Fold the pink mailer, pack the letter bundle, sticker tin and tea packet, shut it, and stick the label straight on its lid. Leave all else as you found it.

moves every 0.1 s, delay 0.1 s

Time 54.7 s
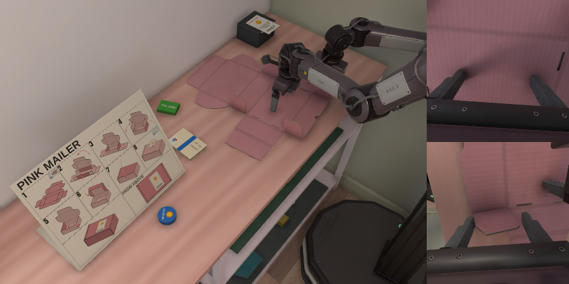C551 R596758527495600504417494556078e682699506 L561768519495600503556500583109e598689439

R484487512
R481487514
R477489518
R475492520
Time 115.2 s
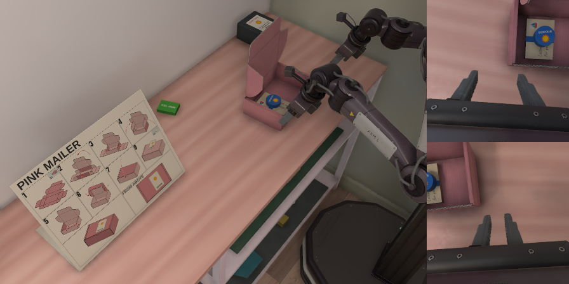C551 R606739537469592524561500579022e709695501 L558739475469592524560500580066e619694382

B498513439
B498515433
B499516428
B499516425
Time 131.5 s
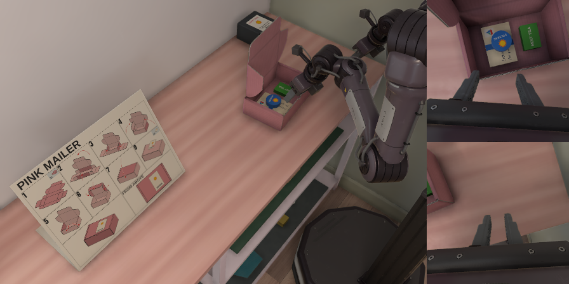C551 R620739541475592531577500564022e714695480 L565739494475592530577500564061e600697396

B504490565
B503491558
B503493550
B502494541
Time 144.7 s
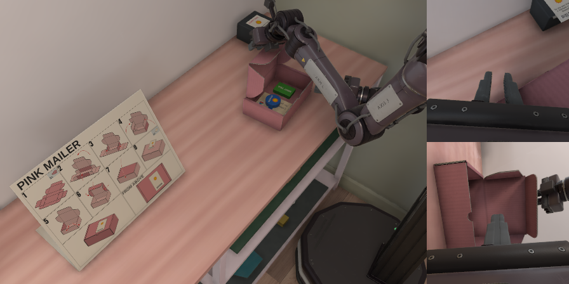C551 R582736501406507532493400502000e711691495 L533718530464579550591519536020e592694423

L522508485
L526511482
L527515481
L526519482
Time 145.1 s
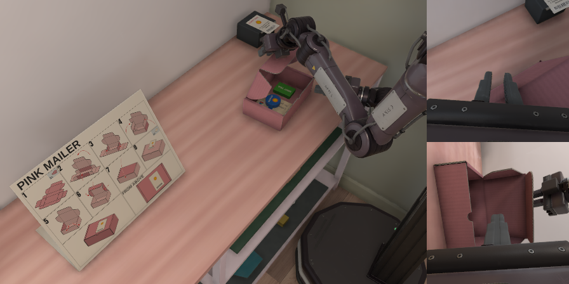C551 R583736500406507532493400502000e711690495 L543720524464578550591519536020e595697416

L524523484496500498500
L521526485493499495500
L518528488490499493500
L514527492489500493500
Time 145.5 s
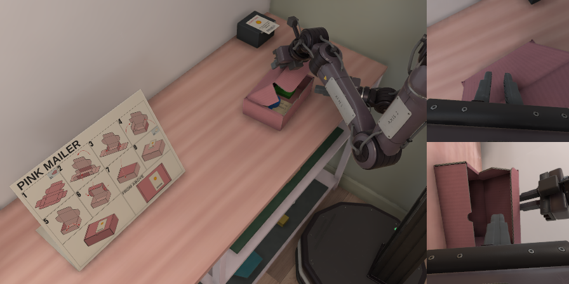C551 R583736500406507532493400502000e711691495 L553728516468583545592516536020e598698408

L509515496493501495500
L504504497
hold
hold
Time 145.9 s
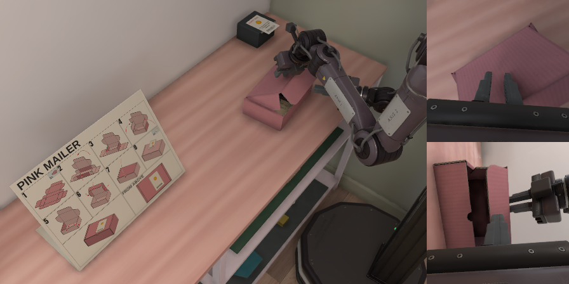C551 R582736501406507532493400503000e711691495 L556734515473589538593514534020e601698410

hold
hold
R486501506
R473503511500501500500 L501500498
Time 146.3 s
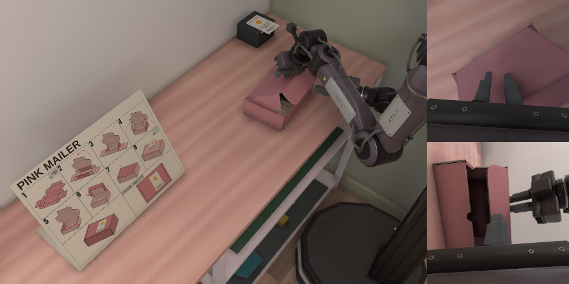C551 R582736501406507532493400502000e711691495 L556733515473589538593514534020e601698410

R475509512 L501501498499500500500
R483514510 L501502497
R486513509 L502503497
R488511508 L503504497
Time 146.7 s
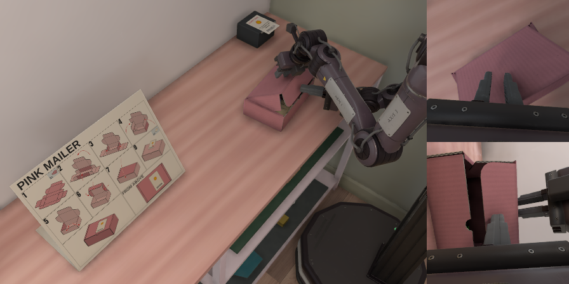C551 R572740506406507533493400503000e702695495 L556734515473589537593514534020e601698409

R494510504 L504507497
R501510500 L505510496
R504509498 L506511496
R504507498 L505510496
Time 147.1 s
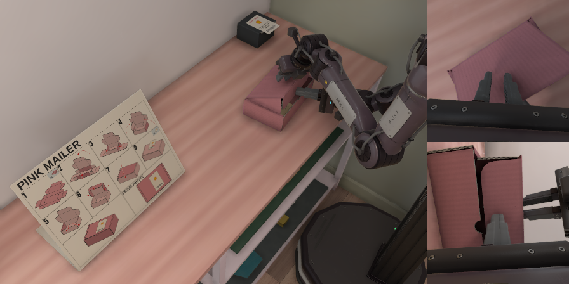C551 R570745507406507533493400503000e698696495 L557737514473589538593514534020e601698408

R503504498 L504508497
R503500498
L502503498
hold
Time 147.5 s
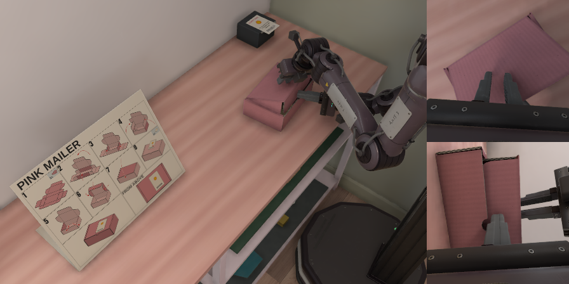C551 R571747506406507533493400503000e697696494 L558739513473589538593514534020e601698406

R500499500
hold
R502498500500500501530
R514495501 L502503498499500499500
R527492505500501500500 L502505498498500499500
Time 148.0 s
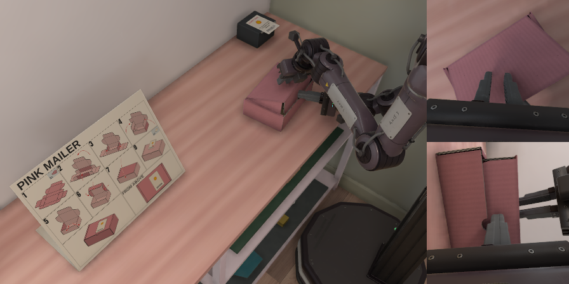C551 R572747506406507533494400503000e698696494 L558740513473589537593514534020e601698406

R533489524499508497500 L503512497495500497500
R531487544498515496500 L504519497493500495500
R526487553498517496500 L503521498492500495500
R521488554498517496500 L501520499493500495500
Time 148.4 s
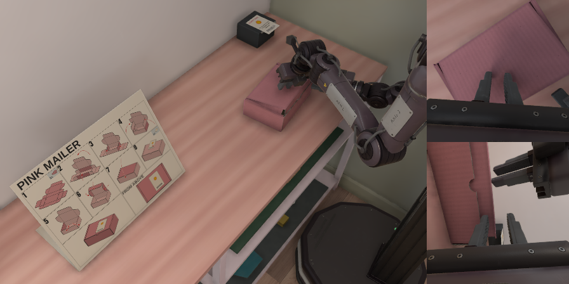C551 R586742520412512546490401506030e709692495 L560746512478593530594511533020e602698410

R511491554498514496500 L500515499496500497500
R500494554499510497500 L500510499
R488496555 L500507499
R478499556500502500500 L500508499
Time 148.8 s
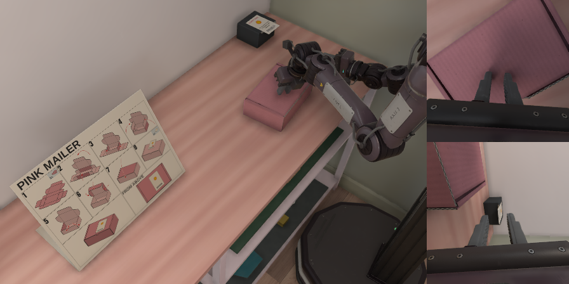C551 R589738544423517561487401510030e710691497 L560751512482595526594509533020e603698414

R473501556
R472501555 L500509499
R472500555
R472501556
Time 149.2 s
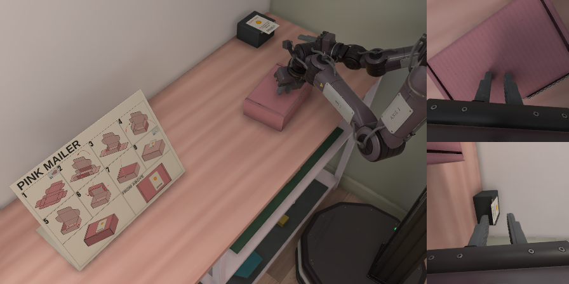C551 R577739570423516562487401510030e698695508 L560751512482595526594509533020e603698414

R472501555
R475500551
R485500531
R495500509
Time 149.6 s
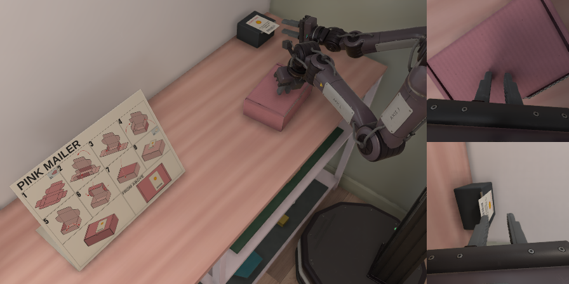C551 R565739593423516562487401510030e682696520 L560751512482595526594509533020e603698414

hold
R501499498
R500503500
R497518508500499499500
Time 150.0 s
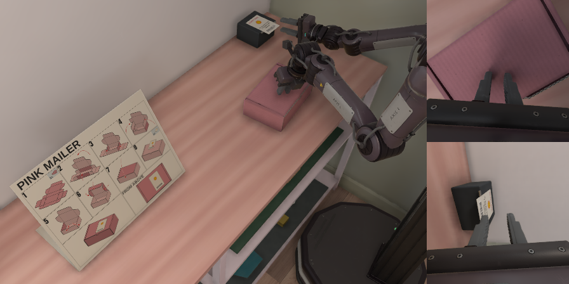C551 R565739594423517562487401511030e681695522 L560751512482595526594509533020e603698414

R494531515
R490526516
R487514513
R486505511
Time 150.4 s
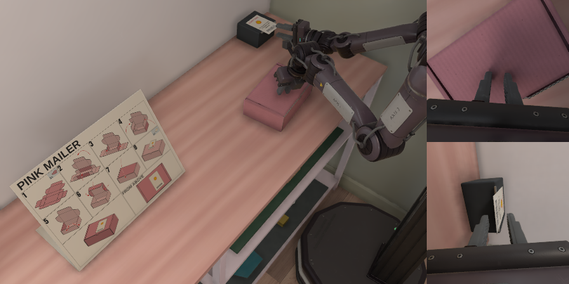C551 R562749600423517561487401510030e671694524 L560751512482595525594509533020e603698414

R487502510499499499500
R492501506
R498499502500500500500
hold
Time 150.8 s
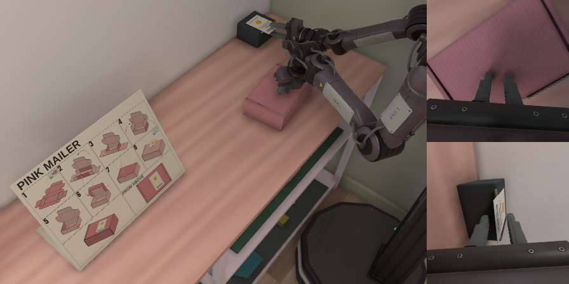C551 R557751603422518560486402511030e662692527 L560751512482595526594509533020e603698414

R500499500
hold
R500500500500500500470 L501508499
L501503499
R501498499 L499495498500498500500
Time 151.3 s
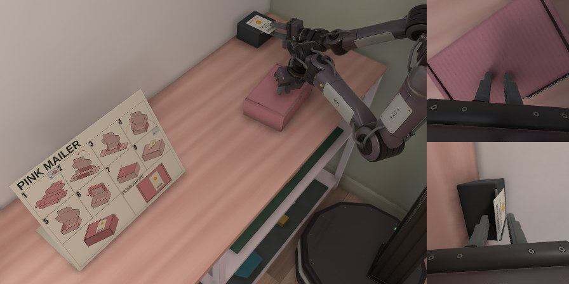C551 R557751603422518560486402511029e662692527 L560751512482595526594509533020e603698414

R505489496501500501500 L491482497501493500500
R510479491 L482470496502486499500
R511474484502500502500 L472474494503476498500
R510474477502500502500 L463485492504469498500
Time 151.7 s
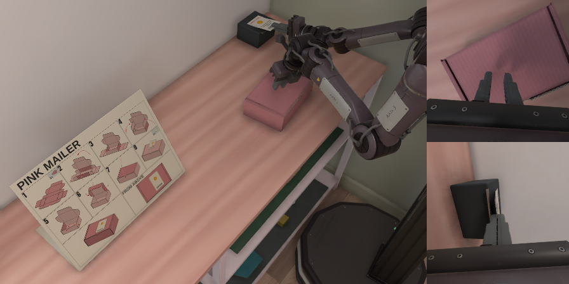C551 R559745602422517561487401510000e668693526 L553743512480595524588507547020e602698414

R505478467 L458493491504467497500
R503483458501499501500 L459495493504469497500
R511490452501498501500 L476496496502481498500
R521495452501498501500e531503477 L493498498501494500500
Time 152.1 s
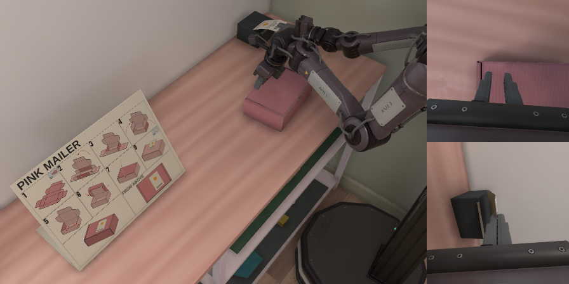C551 R562737586421514560488401509000e681696521 L536739509474595518557500582020e596696420

R528497452501497501500
R529498451501497502500
R528500452501497501500 L501499499500500500500
R525500453501497501500
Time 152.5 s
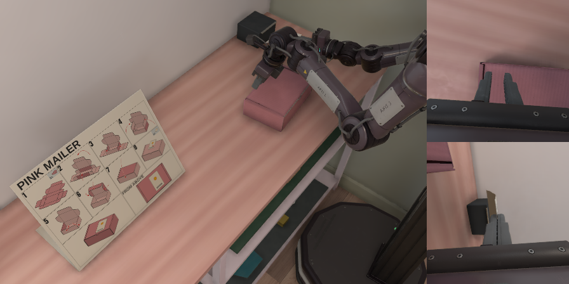C551 R574736564419513557489401507000e696696511 L536739508474595518555500583020e595696420

R523501454501497501500
R520501454501497501500
R511501453
R500502454500498501500
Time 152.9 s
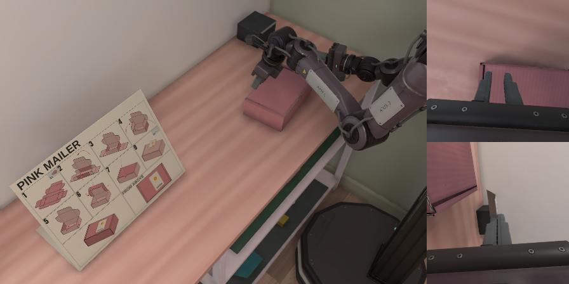C551 R583737544416512553489401506000e708692503 L536739509474595518555500583020e595696421

R487504455
R476505456
R470505457
R470505460
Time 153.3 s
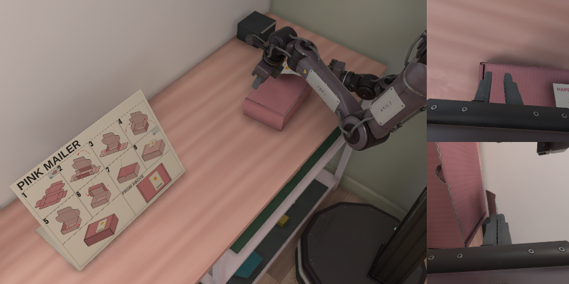C551 R576738524415511552490401506000e703694494 L536739509474595518555500583020e595696421

R482503474
R495500491
hold
hold
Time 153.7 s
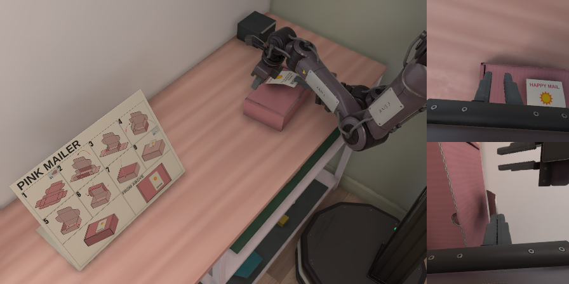C551 R569740515416511552490401506000e695696487 L536739508474595518555499583020e595696421

hold
hold
R501500500
R501501501
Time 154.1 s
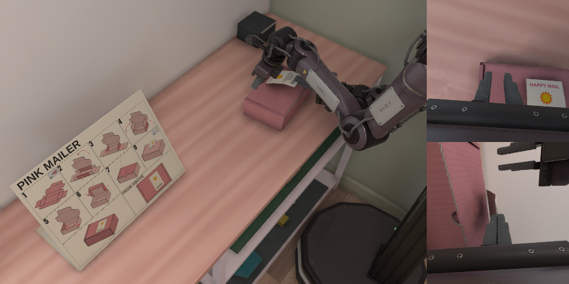C551 R569740516415511552490401506000e695696487 L536739508474595518555500583020e595696421

hold
hold
hold
R501506499 L514503522
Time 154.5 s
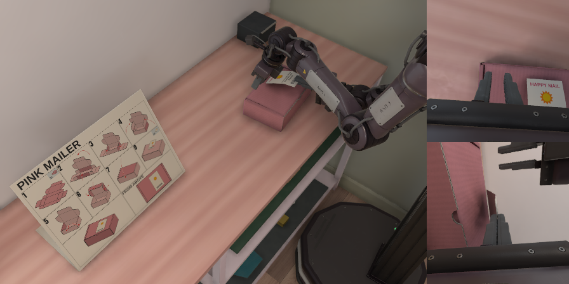C551 R569740516415511552490401506000e695696488 L536739508474595518555499583020e595696421

R501513499500500501500 L527509543500500501500
R500516500 L527518543
R500515500 L520525532
R501508499 L511522516
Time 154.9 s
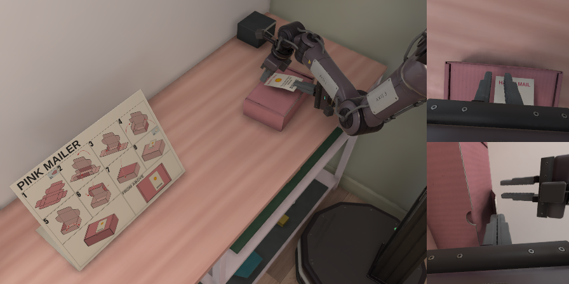C551 R569746516415511552491401506000e692697487 L545746524473595517555500583020e594693430

L505514503e500498504
R501499498501500500500 L502506498
hold
hold
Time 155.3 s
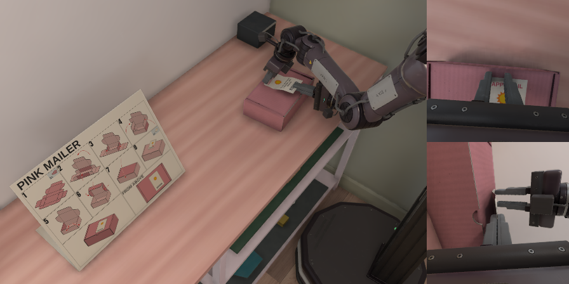C551 R569747516416510553491401505000e691697487 L547750527473595518555500583020e594692433

hold
R501499498500500500513
hold
hold
hold
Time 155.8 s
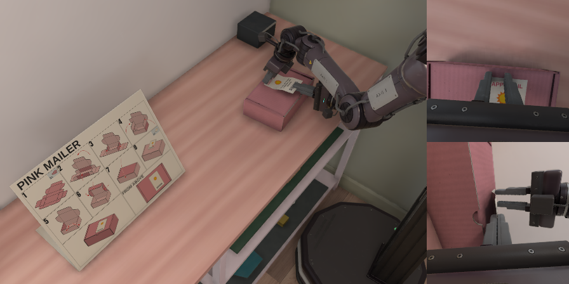C551 R569747516416511553491401505000e690697486 L547750527473595518555500583020e594692433

hold
R500500499500499500500
R501499498
R503497498 L500504498
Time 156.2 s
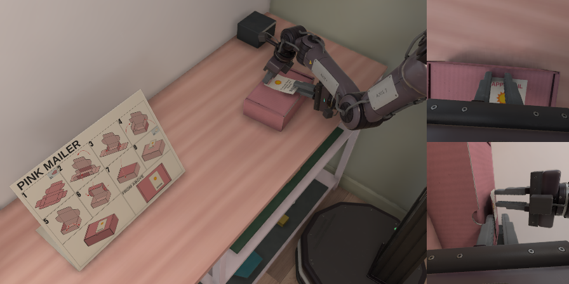C551 R569747516416510553491401505013e691697487 L547750527473595518555500583020e594692433

R515499491497500496500
R534506480493500488500
R533516480491500484500
R512529493491500485500
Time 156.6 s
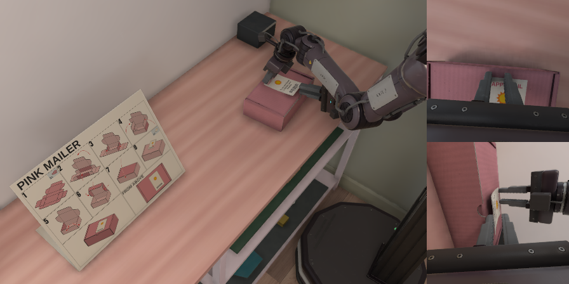C551 R576747511417520551483402510012e699695485 L547750527473595518555500583020e594692433

R496525504494500491500 L505504494499500499500
R495512504497500496500 L514504488498500498500
R499502500 L522505483498500497500
L527505480498500497500
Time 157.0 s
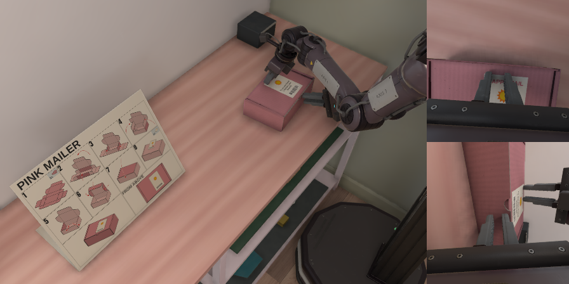C551 R579757511421537549469407520013e699694485 L549750526473595518555500583020e595693431

L528505480497500497500
L527505481497500497500
L526505482498500497500
L526505481498500497500
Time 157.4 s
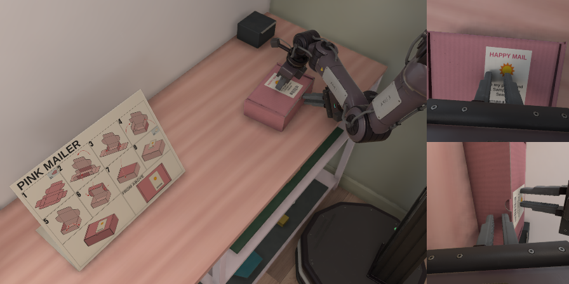C551 R579757510421537549468407520013e699694485 L559751519476596516555500583020e598695424

L521504484498500497500
L512504491
L505503496498500498500
L503503497
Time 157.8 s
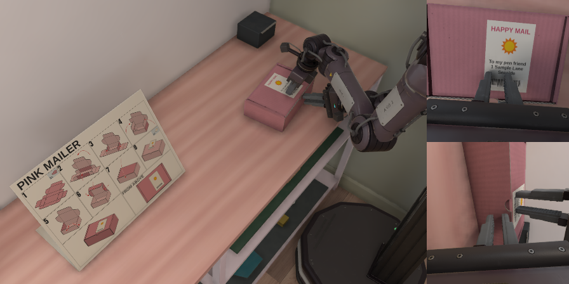C551 R579757510421537549468407520013e699694485 L566751514478597515555500583020e600697419

hold
R509492500500500499540 L500493494500500499540
R525479500499501498540 L494474490
R535468503498502496540 L486466481501500502500
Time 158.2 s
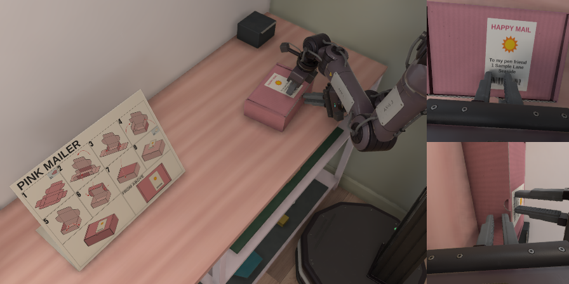C551 R580755511421538549468407520013e701694485 L567750513480597513555500583020e600697419

R534462509496502494540e538481502 L480477469502500504500
R523469510496502494528 L476490459503500504500
R510485505 L473495455503500505500
R501496501 L472497454503500505500
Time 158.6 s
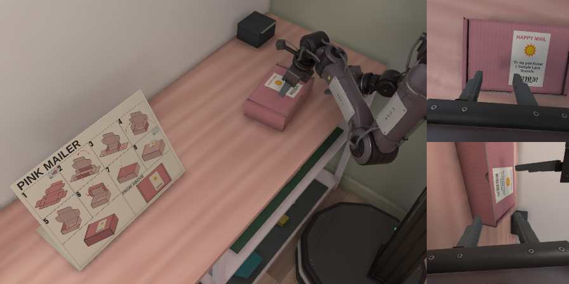C551 R594741514426547549461411526059e716687486 L558740501476596517555500583057e598698407

L472497455503500505500
L473497455503500506500
L474496456503500506500
L481497466503500504500
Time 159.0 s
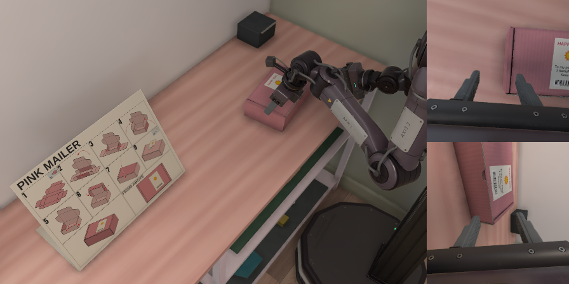C551 R593740514426547549461412526059e716686486 L545739481468592521556500583060e608698392

L492499484501500502500
hold
hold
L500500500
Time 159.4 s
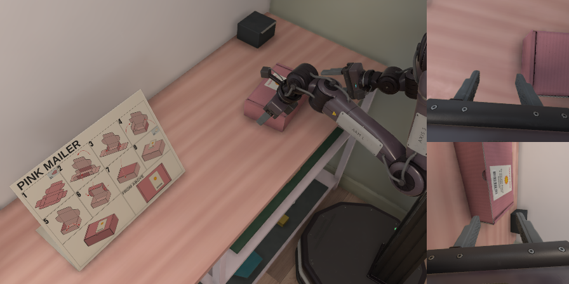C551 R594740514426547549461412526059e716686486 L540738472465591524556500583060e616697390

hold
hold
hold
R502499499 L503499500
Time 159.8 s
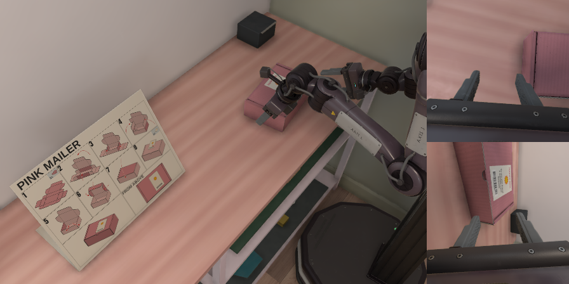C551 R594740514426547549461412526059e716686486 L540738472465591523556500583060e616697390

hold
hold
R501500500
hold
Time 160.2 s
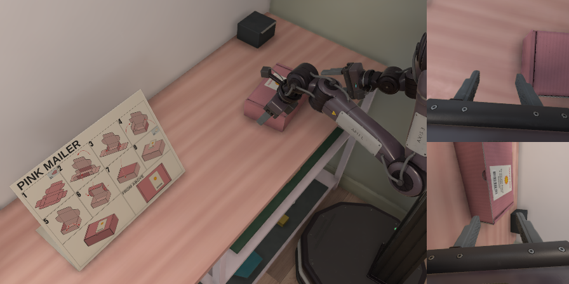C551 R594740514426547549461412526059e717686486 L540738472465591523556500583060e616697389

hold
hold
hold
hold
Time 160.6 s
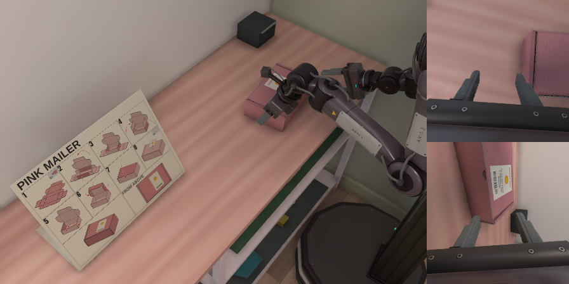C551 R594740514426547549461412526059e717686486 L540738472465591523556500583060e616697389

hold
hold
hold
hold
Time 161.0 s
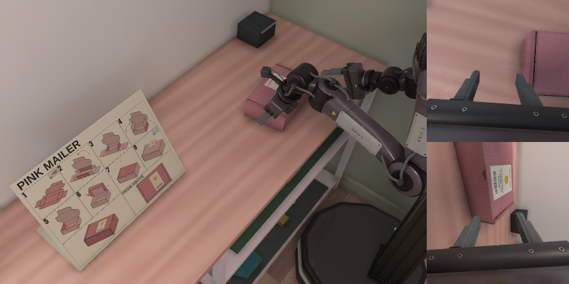C551 R594740514426547549461412526059e717686486 L540738472465591523556500583060e616697389

done
